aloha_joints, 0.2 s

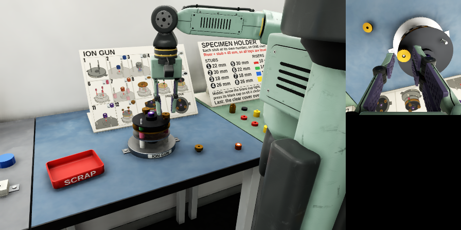R joints 49 111 -77 112 114 -93 78, 648 80 138, 0 0 -100, 22 98 0, 30. Torso joints 597. Base. Camera -15 299 418, 86 -31 -40, -34 -94 1
[0.863, 1.929, -1.351, 1.953, 1.985, -1.631, 1.362, 0.25, 0.597, 0.000, 0.000, 0.000]

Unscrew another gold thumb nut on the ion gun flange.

[0.865, 1.935, -1.357, 1.953, 1.989, -1.623, 1.847, 0.25, 0.597, 0.000, 0.000, 0.000]
